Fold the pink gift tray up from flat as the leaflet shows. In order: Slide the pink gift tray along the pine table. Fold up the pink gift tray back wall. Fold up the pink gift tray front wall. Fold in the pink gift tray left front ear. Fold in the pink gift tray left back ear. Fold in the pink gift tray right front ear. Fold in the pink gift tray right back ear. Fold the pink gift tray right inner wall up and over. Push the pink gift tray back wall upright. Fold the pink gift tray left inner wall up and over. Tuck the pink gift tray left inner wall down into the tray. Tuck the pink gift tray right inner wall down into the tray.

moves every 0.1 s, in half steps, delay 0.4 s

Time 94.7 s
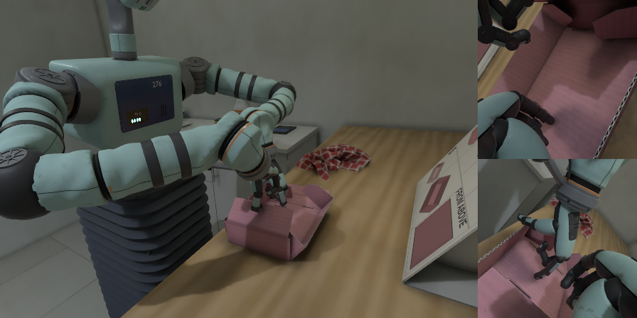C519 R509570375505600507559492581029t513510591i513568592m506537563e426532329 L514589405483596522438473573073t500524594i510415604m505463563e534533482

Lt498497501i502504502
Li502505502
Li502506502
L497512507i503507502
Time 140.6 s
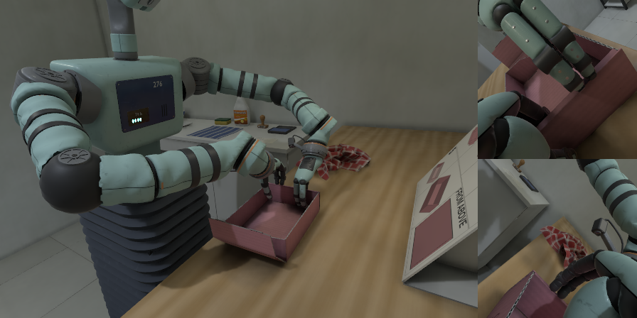C519 R518581410516596523553472580042t512511605i517565605m504566606e440538340 L535591407500600500550500587008t513469604i518449606m503448606e536532496

Rm500480494
Ri500501500
hold
Ri500501500m499480494
Rm499481495
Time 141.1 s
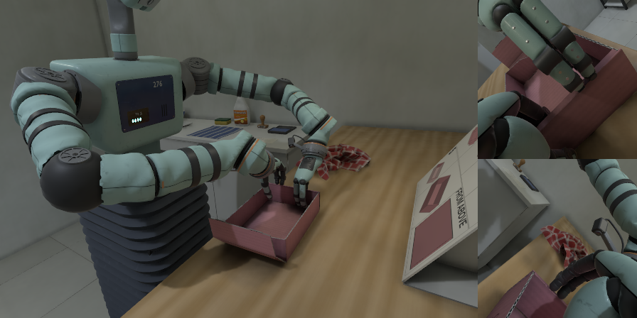C519 R518581410516596523553472580042t512511605i518566605m504566605e440538340 L535591407500600500550500587008t513469604i518449606m503448606e536531496

Ri500501501
Ri500501500
Rm501482495
hold
R495514493
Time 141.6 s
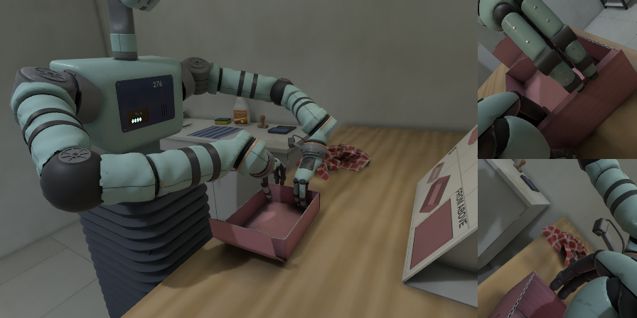C519 R517581410516596523553472580043t512511605i518568606m503566605e440538340 L535591407500600500550500587008t513469604i518449606m503448606e536531496

Rm500482495
hold
Rm500483495
hold
hold
Rm500483496
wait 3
Ri501499500
Rm501483497
hold
Ri500499500
Rm500483497
hold
hold
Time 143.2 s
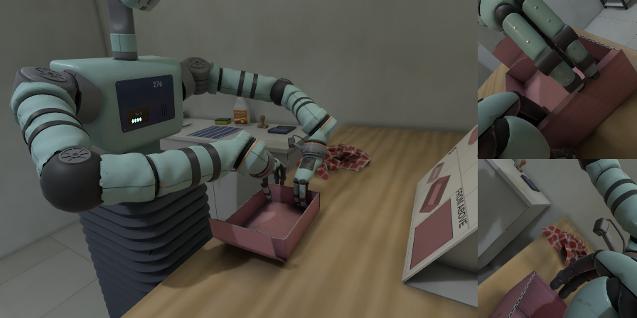C519 R517581409516596523553472580044t512511605i518568605m504567605e440538340 L535591407500600500550500587008t513469604i518449606m503448606e536531496

hold
Ri499498500
hold
Rm500484497
hold
hold
hold
hold
hold
Ri500498500
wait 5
Ri501498500 Lt500502500i500501499m500501499
Lt500505500i500499499m500499499
Lt500506501i500498500
Lm500499499
Rm500485498 L500498498i499499500
Lt500501500
Ri499498500
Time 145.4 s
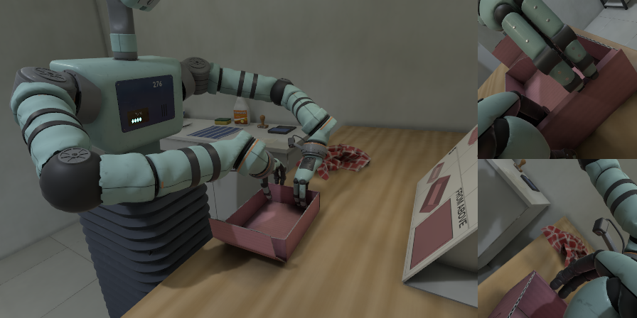C519 R517581409516596523553472580044t512511605i518568605m503567605e440538340 L535591407500600500550500587012t513471604i518448605m503447605e536532496

Lm501501500
hold
hold
Rm500486498 Lm500501500
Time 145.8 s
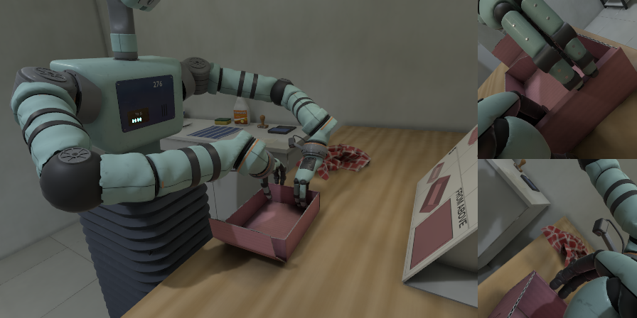C519 R517581410516596523553472580043t512511605i518567605m503567605e440537340 L536591407500600500550500587016t513475605i517446605m503446605e536532496

hold
L497498496
hold
Ri500499500
Ri500499499
Lm499501500
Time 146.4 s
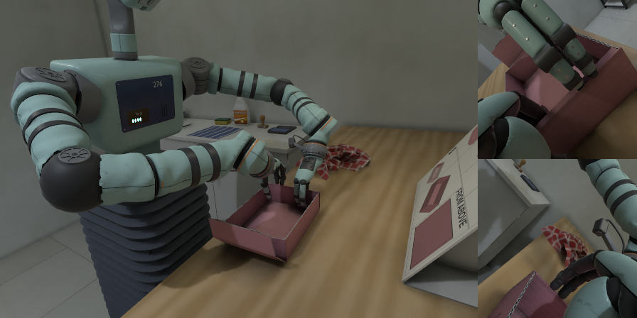C519 R517581410516596523553472580043t512511605i517567605m503567605e440537339 L536591407500600500550500587016t513475605i517446605m504446605e536532496

Rm501487498 Lt500498500
L498498498t500495500i500505500m499500500
L498498498500502500500t500495500m501500500
Ri500499501m500487498 L497496496500504500500t500495500m501500500
Lt500495500i500499500
L495498497t500495500
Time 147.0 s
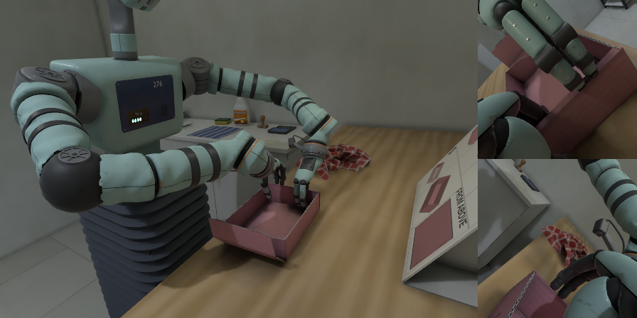C519 R517581409516596523553472580043t512511605i518567605m504567605e440537340 L536591407500600500550500587015t513474605i517446605m503446605e536532496

Lt500495500
L497498496t500498499i500503499m500501500
L497498496t500495497i500506498m500502499
Ri501499500
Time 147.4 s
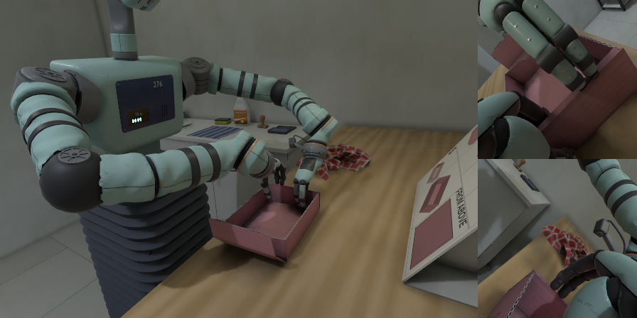C519 R517581409516596523553472580044t512511605i518568605m504567605e440537339 L535591407500600500551500586008t513468605i517448606m504446605e536532495

Rm500490499 Lt500496498i500505499m500502499
hold
Rm499492500
hold
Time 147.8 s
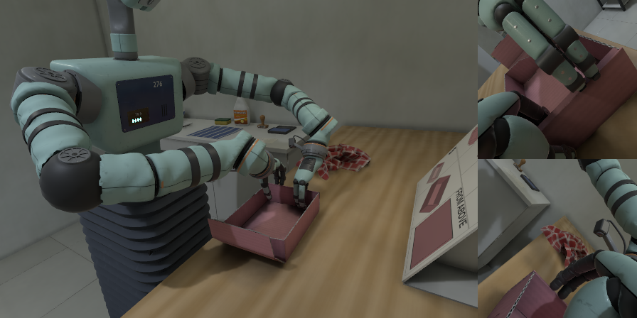C519 R517581409516596523553472580042t512511605i518567606m504565604e440537339 L535591406500600500551500586004t513465604i517449605m504447605e536532495

Ri499500500m499493501
hold
Rm500494501 Lt500497500
hold
R498508498i500500499m500495501
R498500498498504502500 Lt501497499
R498498498504504499500m500496501
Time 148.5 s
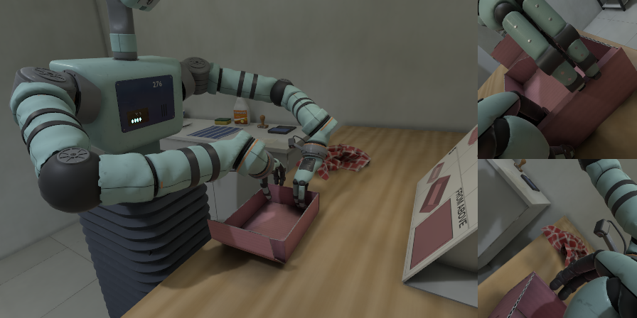C519 R517581409516596523553472580042t512511605i517567606m503565605e440537339 L535591406500600500551500586004t513465604i518450605m504448605e536532495

R497496496511502492500i500501501 L498498500
R495498495516502488500m500498500 Lt500497499
R493502495520500487500m500500499
R493504497520500487500m500502499
R495506497516500488500m500504499
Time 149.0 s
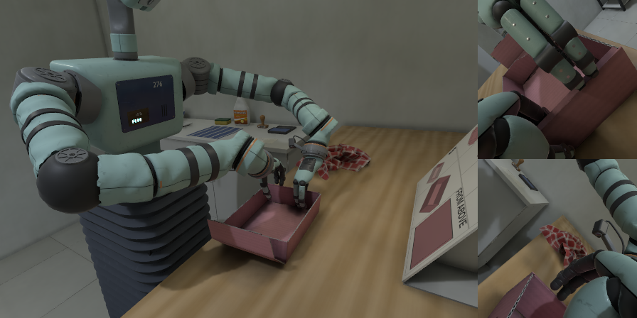C519 R517581409517595525554469579042t512511605i518567605m503564606e437539339 L535591406500600500551500586004t513465604i518449605m504448604e536532495

R496506499511500492500m500504500
R496504501m500503500
R498504500
R498504500m500501500
